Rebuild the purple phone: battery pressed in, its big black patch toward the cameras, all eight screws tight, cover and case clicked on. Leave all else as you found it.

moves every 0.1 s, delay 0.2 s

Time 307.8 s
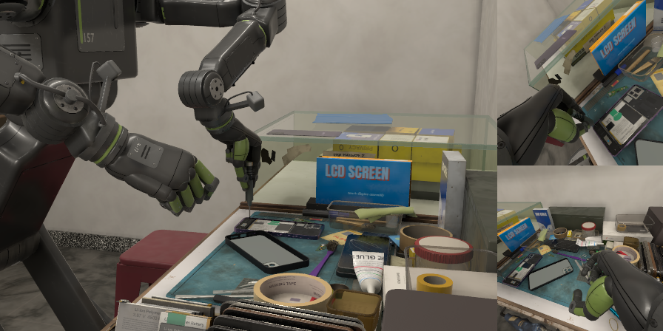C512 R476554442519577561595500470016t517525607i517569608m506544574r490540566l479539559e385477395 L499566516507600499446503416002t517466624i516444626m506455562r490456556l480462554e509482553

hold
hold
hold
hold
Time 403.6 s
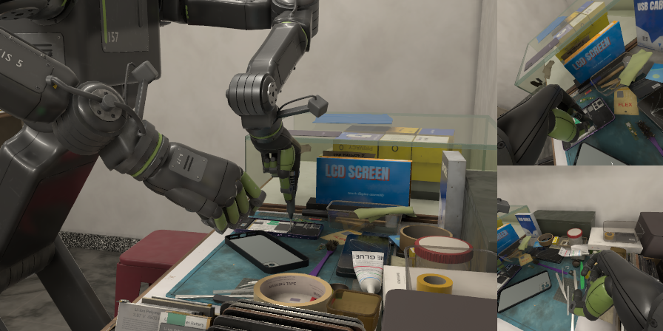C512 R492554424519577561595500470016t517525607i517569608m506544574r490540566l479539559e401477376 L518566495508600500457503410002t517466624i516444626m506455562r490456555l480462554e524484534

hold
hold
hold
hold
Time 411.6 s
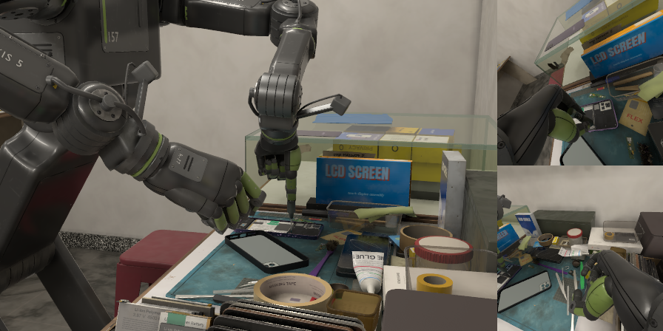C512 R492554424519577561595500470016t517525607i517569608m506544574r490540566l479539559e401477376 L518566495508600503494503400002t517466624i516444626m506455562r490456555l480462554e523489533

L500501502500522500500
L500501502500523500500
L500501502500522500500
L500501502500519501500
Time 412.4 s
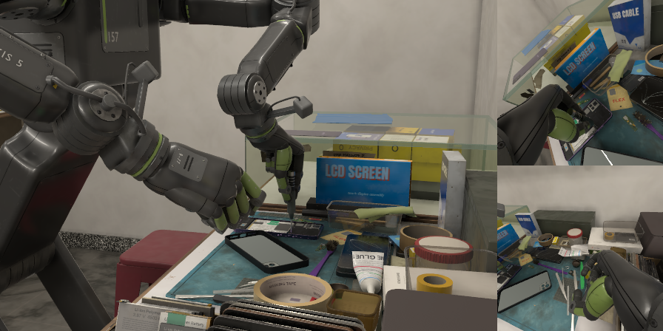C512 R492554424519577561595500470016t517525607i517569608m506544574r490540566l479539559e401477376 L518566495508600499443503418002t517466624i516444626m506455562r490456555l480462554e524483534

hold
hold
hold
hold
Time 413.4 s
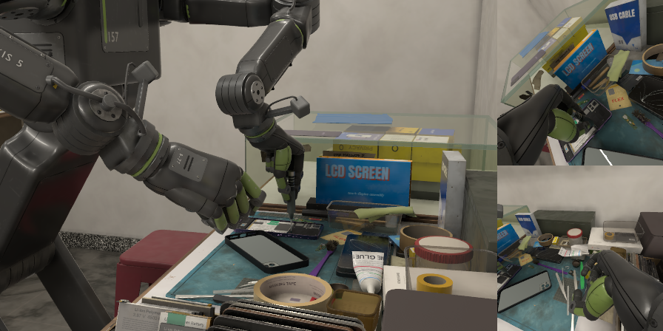C512 R492554424519577561595500470016t517525607i517569608m506544574r490540566l479539559e401477376 L518566495508600498442503419002t517466624i516444626m506455562r490456555l480462554e524483535

L500501502500516500500
L500501502500519501500
L500501502500521501500e503499510
L500501502500521500500e503503513
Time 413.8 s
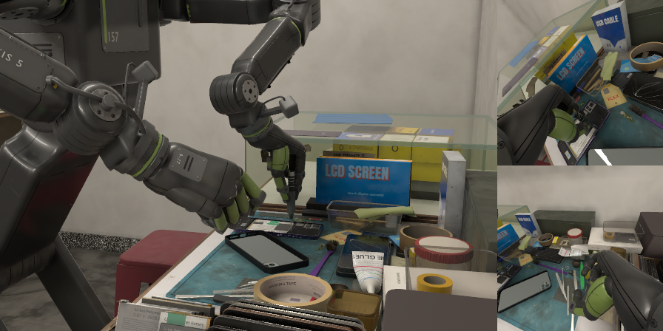C512 R492554424519577561595500470016t517525607i517569608m506544574r490540566l479539559e401477376 L519566495507600497425503434002t517466624i516444626m506455562r490456555l480462554e525480536

L500501502500518500500e503506514
L499501502500515500500e503507514
L499501501500509500500
hold
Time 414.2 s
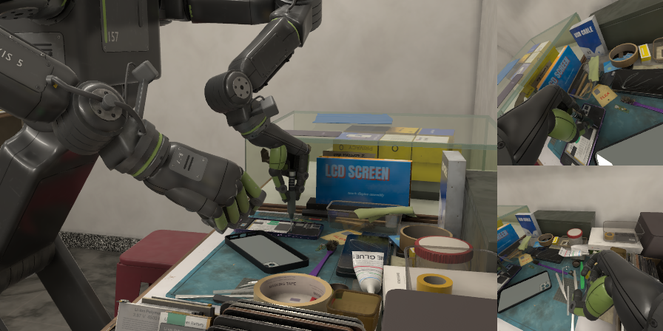C512 R492554424519577561595500470016t517525607i517569608m506544574r490540566l479539559e401477376 L519566495506600495412503453002t517466624i516444626m506455562r490456555l480462554e526481541

hold
hold
hold
L499499502
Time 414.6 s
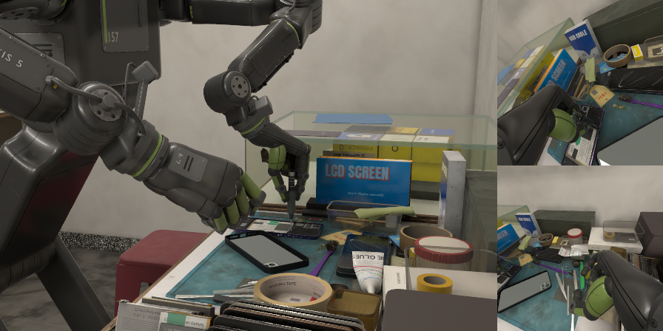C512 R492554424519577561595500470016t517525607i517569608m506544574r490540566l479539559e401477376 L519566495506600495409503458002t517466624i516444626m506455562r490456555l480462554e526482543

L499496502
L500494501
L500493501500499500500
L499494501500494500500
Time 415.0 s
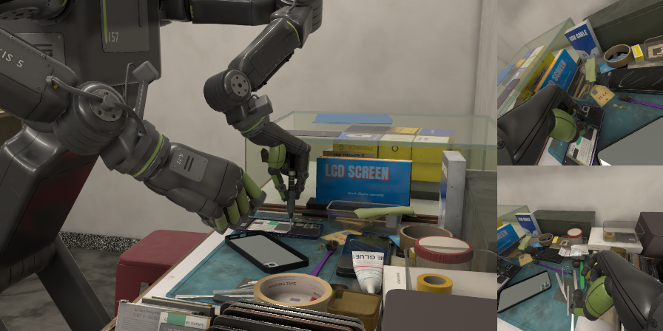C512 R492554424519577561595500470016t517525607i517569608m506544574r490540566l479539559e401477376 L519566495506600495409503458002t517466624i516444626m506455562r490456555l480462554e526481543

L499497500500487500500
L499498500500478500500
L499498501500470500500
L498498501500462500500
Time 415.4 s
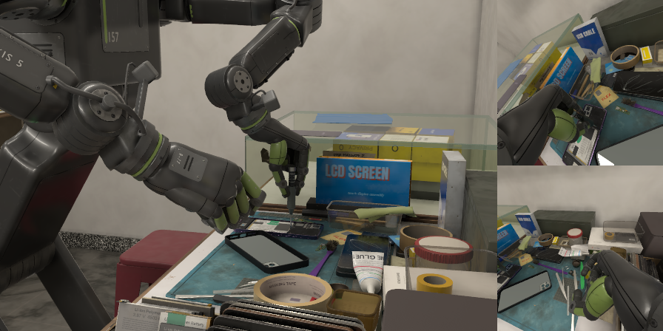C512 R492554424519577561595500470016t517525607i517569608m506544574r490540566l479539559e401477376 L519564495507600496416503446002t517466624i516444626m506455562r490456555l480462554e526481542

L497499500500456500500e495509485
L498500500500454500500e495498481
L498500499500454500500
L498500499500459500500
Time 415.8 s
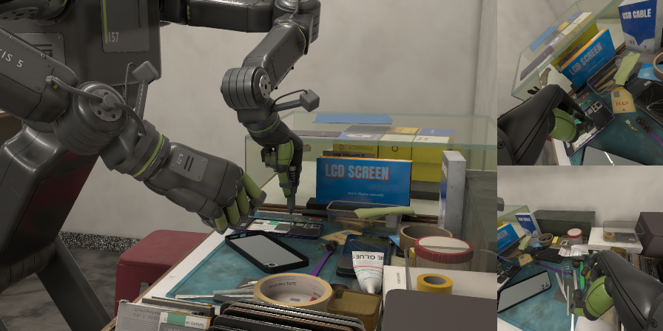C512 R492554424519577561595500470016t517525607i517569608m506544574r490540566l479539559e401478376 L518564495508600501468503405002t517466624i516444626m506455562r490456555l480462554e524486535

L499501501500466500500
L500500501500475500500
L499500501499483500500
L499500501499491500500
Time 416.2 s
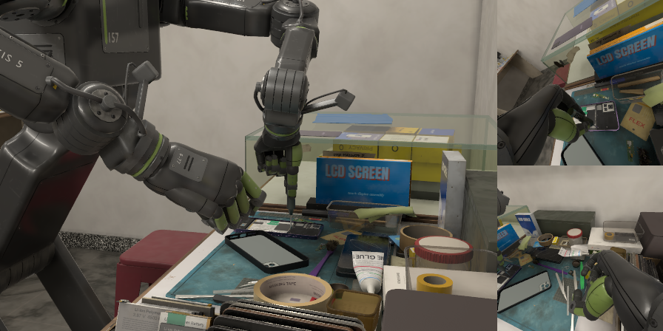C512 R492554424519577561595500470016t517525607i517569608m506544574r490540566l479539559e400478376 L518564494506600505519504402002t517466624i516444626m506455562r490456555l480462554e523490534

hold
hold
L500501501
L499503502
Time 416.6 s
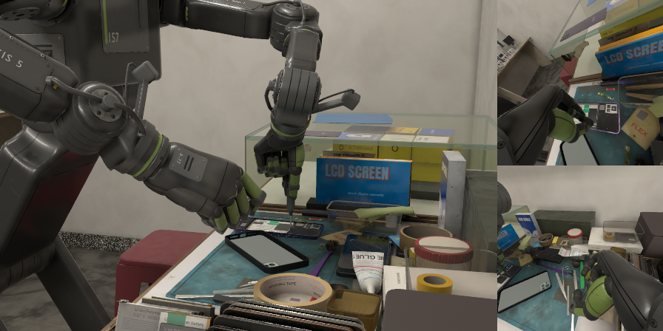C512 R492554424519577561595500470016t517525607i517569608m506544574r490540566l479539559e400478376 L518565494506600505527503404002t517466624i516444626m506455562r490456555l480462554e523491535

L499503502
L499502502500500499500
L500501501
L499501501
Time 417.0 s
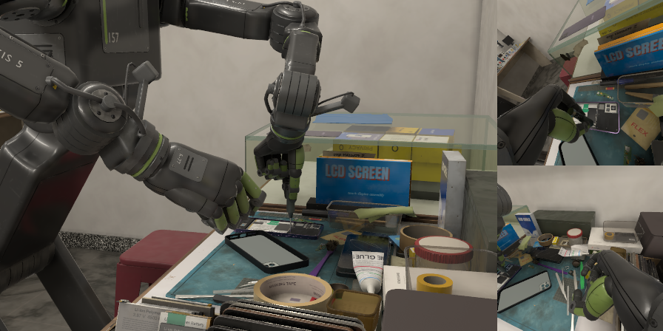C512 R492554424519577561595500470016t517525607i517569608m506544574r490540566l479539559e400478376 L518566494506600505527503404002t517466624i516444626m506455562r490456555l480462554e523492535

L499501501
hold
L500502501
hold
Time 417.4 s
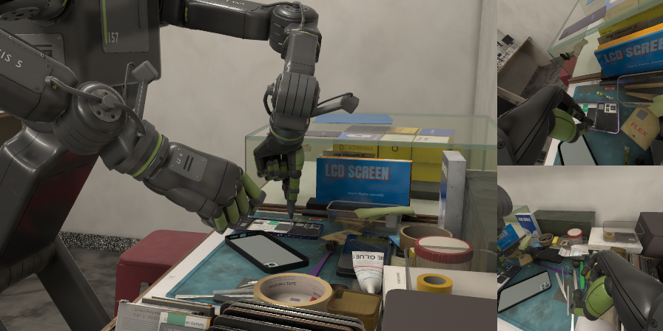C512 R492554424519577561595500470016t517525607i517569608m506544574r490540566l479539559e400478376 L518566494507600505527503404002t517466624i516444626m506455562r490456555l480462554e523492535

hold
hold
L499502502500506501500
L498502502500512501500
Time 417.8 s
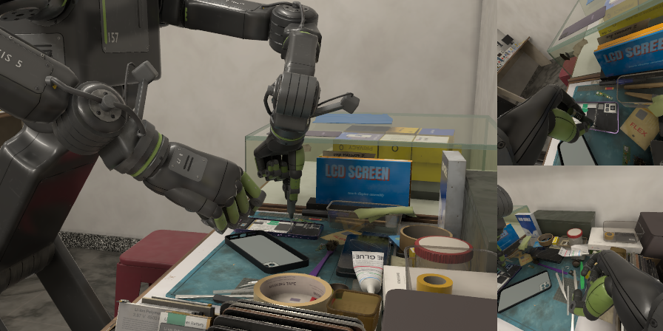C512 R492554424519577561595500470016t517525607i517569608m506544574r490540566l479539559e401478376 L518566494507600505527503404002t517466624i516444626m506455562r490456555l480462554e523492535

L498502502500517500500
L499502502500519500500
L500502502500521500500
L500502502500521500500
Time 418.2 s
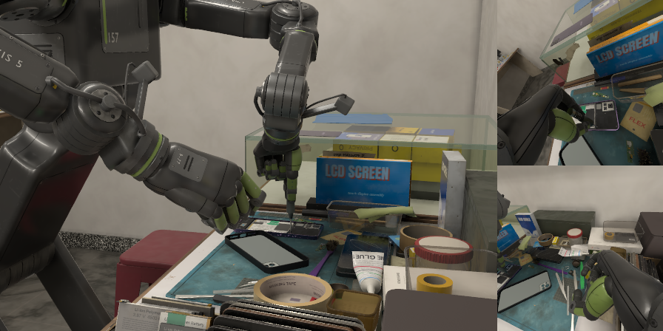C512 R492554424519577561595500470016t517525607i517569608m506544574r490540566l479539559e401478376 L518566494507600504509503400002t517466624i516444626m506455562r490456555l480462554e523491534

L499502502500521500500
L499502502500521500500
L500501502500521500500
L500502502500520500500
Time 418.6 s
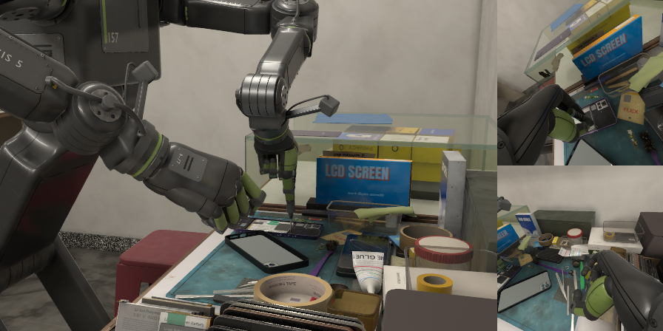C512 R492554424519577561595500470016t517525607i517569608m506544574r490540566l479539559e401478376 L518566495508600501475503403002t517466624i516444626m506455562r490456555l480462554e523487534

L500502502500521500500
L500501502500521501500
L499502502500518501500e501491500
L500502502500515500500
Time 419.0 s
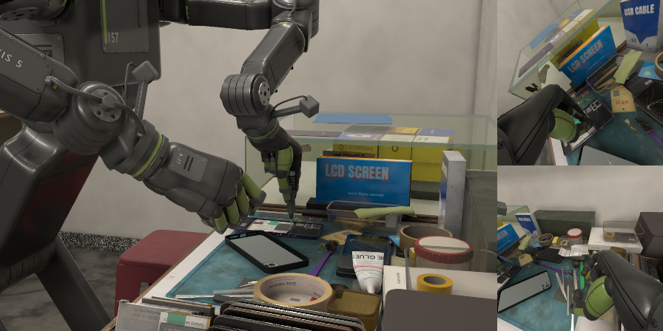C512 R492554424519577561595500470016t517525607i517569608m506544574r490540566l479539559e401478376 L518566495509600499450503413002t517466624i516444626m506455562r490456555l480462554e524485534

L499501501500509500500
hold
hold
hold
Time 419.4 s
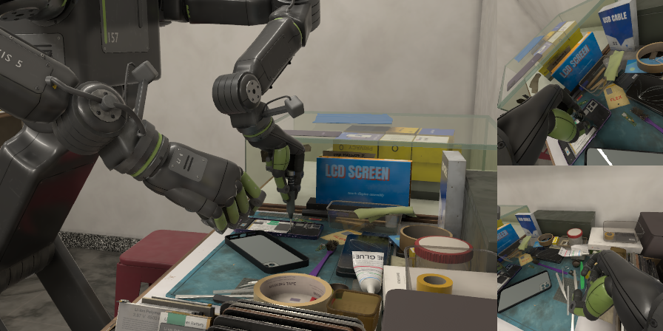C512 R492554424519577561595500470016t517525607i517569608m506544574r490540566l479539559e401478376 L518566495508600498436503423002t517466624i516444626m506455562r490456555l480462554e524481535

hold
hold
hold
hold
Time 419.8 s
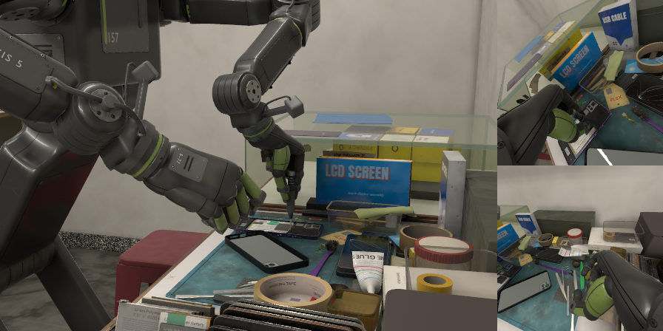C512 R492554424519577561595500470016t517525607i517569608m506544574r490540566l479539559e401478376 L518566495508600498436503423002t517466624i516444626m506455562r490456555l480462554e524481535

hold
hold
L500502501500506500500
L500502501500513500500
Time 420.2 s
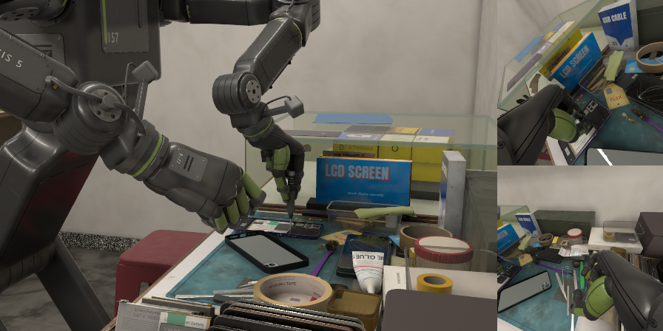C512 R492554424519577561595500470016t517525607i517569608m506544574r490540566l479539559e401478376 L518566495508600498436503423002t517466624i516444626m506455562r490456555l480462554e524481535

L500501502500517500500
L500502503500519500500e503498510
L500502502500521500500e503505513
L500502502500521501500e504508518
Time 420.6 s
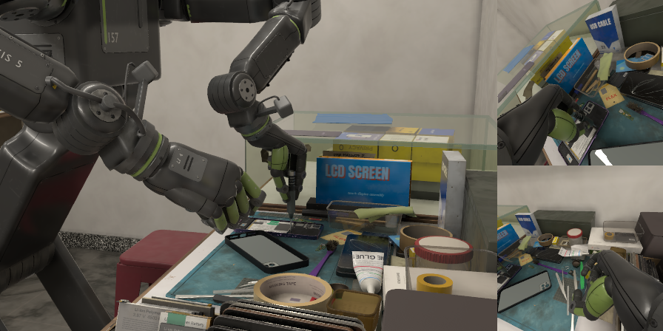C512 R492554424519577561595500470016t517525607i517569608m506544574r490540566l479539559e401478376 L519566495508600496421503439002t517466624i516444626m506455562r490456555l480462554e525479537

L499502502500521501500e503507517
L499502502500520500500e503507518
L499501501500520500500e503507520
L500501501500521500500
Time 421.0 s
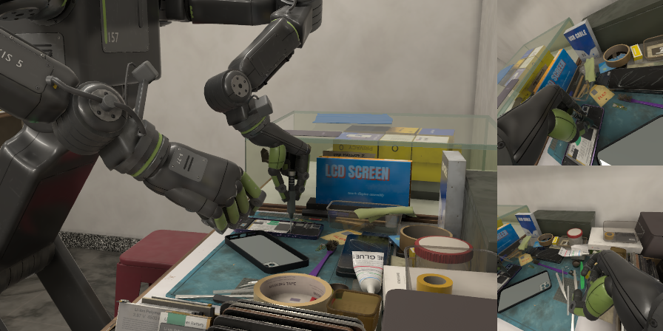C512 R492554424519577561595500470016t517525607i517569608m506544574r490540566l479539559e401477376 L519566495506600494407503462002t517466624i516444626m506455562r490456555l480462554e526481543

L500502501500521500500
L500501501500521500500
L499501501500519500500
L499501502500515500500
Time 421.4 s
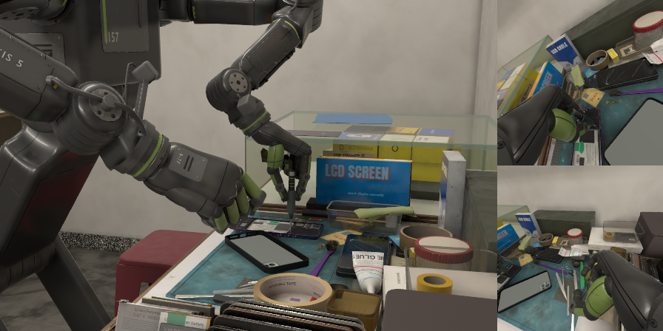C512 R492554424519577561595500470016t517525607i517569608m506544574r490540566l479539559e401477376 L519566495504600493400503491002t517466624i516444626m506455562r490456555l480462554e527481550

L499501502500509500500
hold
hold
hold
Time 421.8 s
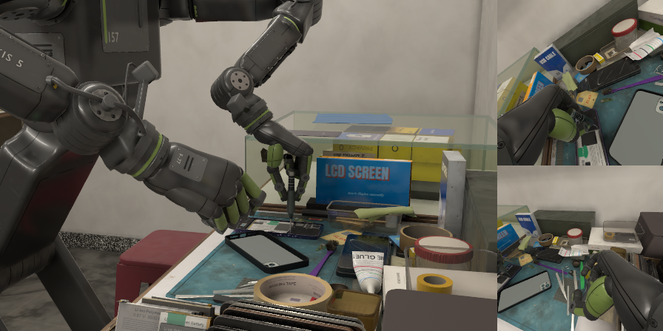C512 R492554424519577561595500470016t517525607i517569608m506544574r490540566l479539559e401477376 L519566495503600492401503510002t517466624i516444626m506455562r490456555l480462554e528477554

hold
hold
hold
hold
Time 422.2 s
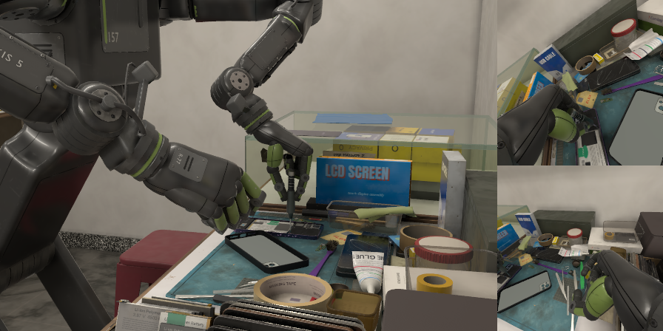C512 R492554424519577561595500470016t517525607i517569608m506544574r490540566l479539559e401477376 L519566495503600492401503510002t517466624i516444626m506455562r490456555l480462554e528477554

hold
hold
hold
L499499502
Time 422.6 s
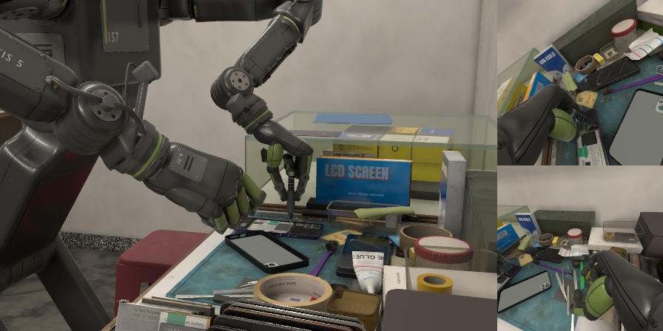C512 R492554424519577561595500470016t517525607i517569608m506544574r490540566l479539559e401477376 L519566495503600492401503510002t517466624i516444626m506455562r490456555l480462554e528477554

L499497502
L500495501
L500493501500499500500
L500494501500493500500
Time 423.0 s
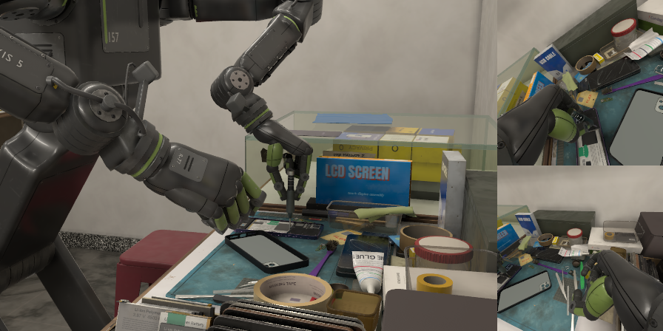C512 R492554424519577561595500470016t517525607i517569608m506544574r490540566l479539559e401477376 L519566495502600492401503510002t517466624i516444626m506455562r490456555l480462554e528476554

L500496501500486500500
L499498501500477500500
L498498501500469500500
L498499501500461500500
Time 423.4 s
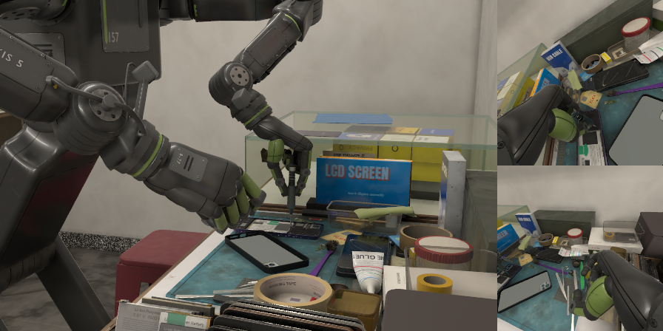C512 R492554424519577561595500470016t517525607i517569608m506544574r490540566l479539559e401477376 L519564495504600493401503490002t517466624i516444626m506455562r490456555l480462554e528478551

L497499501500456500500
L497500500500459500500
L497501500500465500500e494512481
L498502501500473500500e496501484
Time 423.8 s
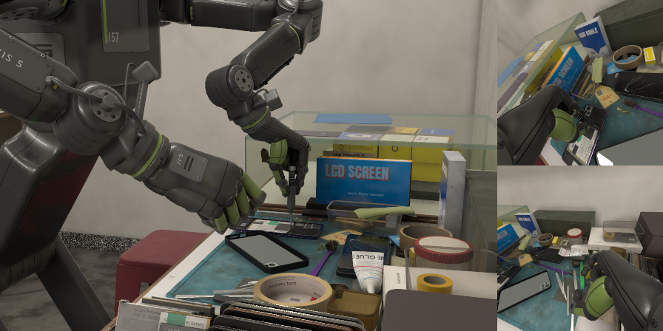C512 R492554424519577561595500470016t517525607i517569608m506544574r490540566l479539559e401477376 L519564495507600496420503441002t517466624i516444626m506455562r490456555l480462554e526486544

L499500501500482500500
L500500501500490500500
hold
hold
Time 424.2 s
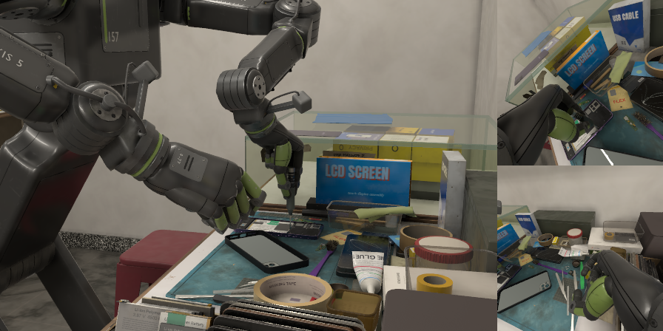C512 R492554424519577561595500470016t517525607i517569608m506544574r490540566l479539559e401477376 L518565495508600499447503416002t517466624i516444626m506455562r490456555l480462554e524489538

hold
L500499501500493500500e499495493
L501498500500484500500e498494489
L502498499500475500500e498493489
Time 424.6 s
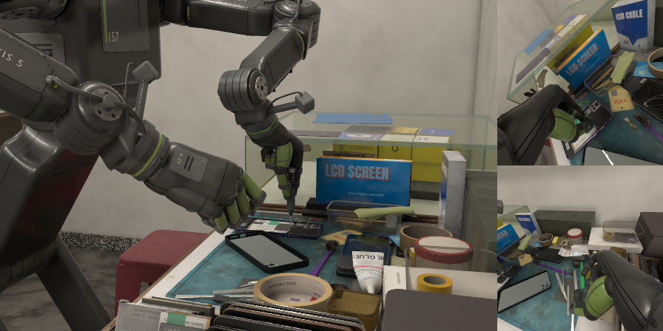C512 R492554424519577561595500470016t517525607i517569608m506544574r490540566l479539559e401477376 L518565495508600499448503415002t517466624i516444626m506455562r490456555l480462554e524489538

L502498499500466500500e497496489
L502498499500457500500
L502497498500450500500e498502495
L503498498500447500500
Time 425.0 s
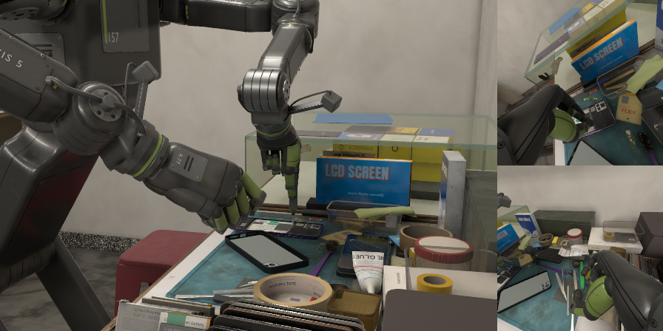C512 R492554424519577561595500470016t517525607i517569608m506544574r490540566l479539559e401478376 L519564494508600502488503401002t517466624i516444626m506455562r490456555l480462554e523487534

L504498497500446500500
L504500499500445500500
L505500499500446500500
L505500499499446499500
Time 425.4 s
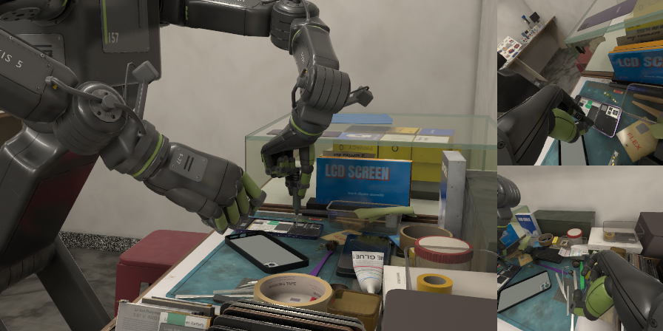C512 R492554424519577561595500470016t517525607i517569608m506544574r490540566l479539559e400478376 L521564493503600508563504422002t517466624i516444626m506455562r490456555l480462554e523490534

L505500499499447499500
L504500500500454500500
L503500500500461500500
L502500500499471500500
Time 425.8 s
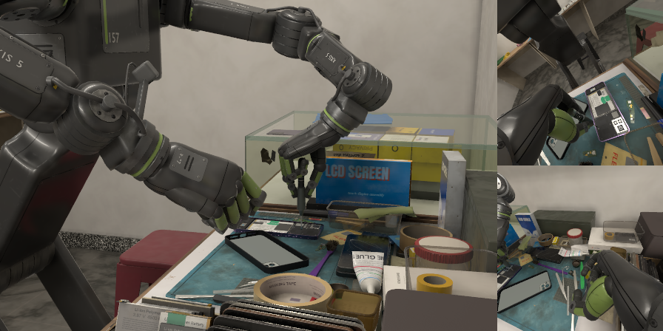C512 R492554424519577561595500470016t517525607i517569608m506544574r490540566l479539559e400478376 L523564492498600508599503490002t517466624i516444626m506455562r490456555l480462554e525494546

L501499500499479500500
L500499501500489500500
hold
hold
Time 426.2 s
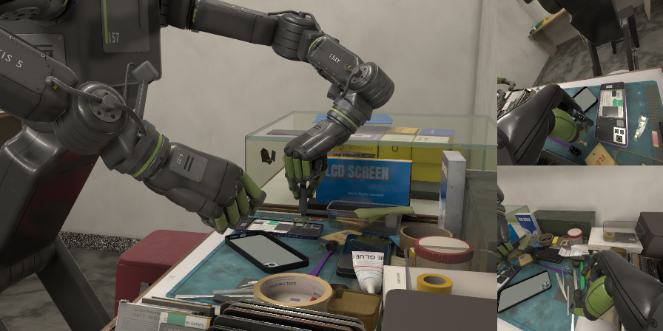C512 R492554424519577561595500470016t517525607i517569608m506544574r490540566l479539559e400478376 L524564491494600507595504530002t517466624i516444626m506455562r490456555l480462554e526495558

L499502501
L499503501
L499503501
L499502501
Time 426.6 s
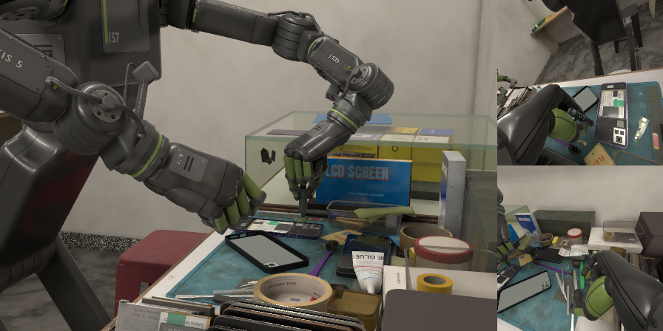C512 R492554424519577561595500470016t517525607i517569608m506544574r490540566l479539559e400478376 L524565491494600507595504530002t517466624i516444626m506455562r490456555l480462554e526496558

L499502501
hold
L500502502
hold
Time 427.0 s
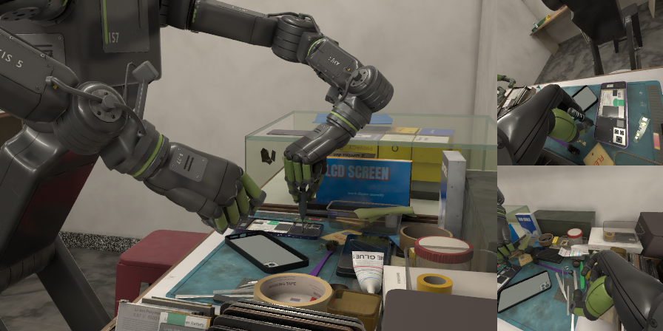C512 R492554424519577561595500470016t517525607i517569608m506544574r490540566l479539559e400478376 L524566491494600506595504530002t517466624i516444626m506455562r490456555l480462554e525496557

L499502502
hold
hold
hold
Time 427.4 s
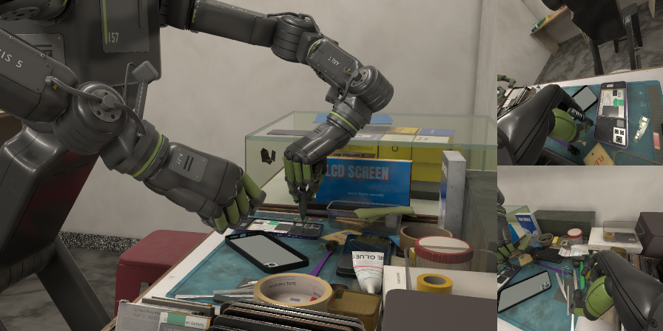C512 R492554424519577561595500470016t517525607i517569608m506544574r490540566l479539559e400478376 L524566491494600506595504530002t517466624i516444626m506455562r490456555l480462554e525496557

L500499502
L500497502
L500497502
hold
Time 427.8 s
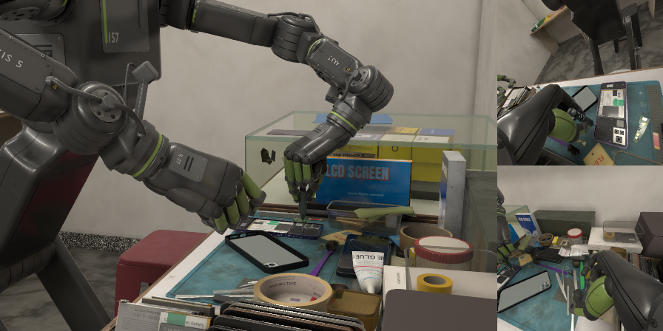C512 R492554424519577561595500470016t517525607i517569608m506544574r490540566l479539559e400478376 L524566491494600506595504530002t517466624i516444626m506455562r490456555l480462554e525496557

L499499501
L499501501
hold
L500501501
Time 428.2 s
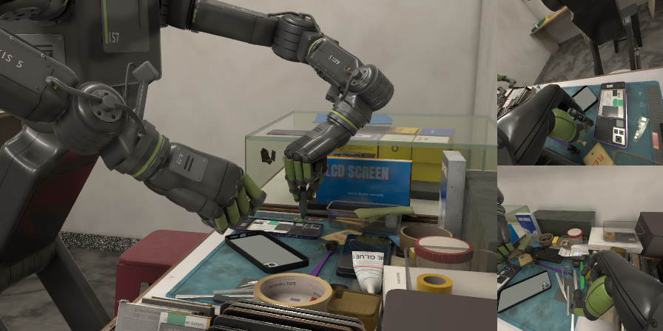C512 R492554424519577561595500470016t517525607i517569608m506544574r490540566l479539559e400478376 L524566491494600506595504530002t517466624i516444626m506455562r490456555l480462554e525496557

hold
L499502502
hold
hold
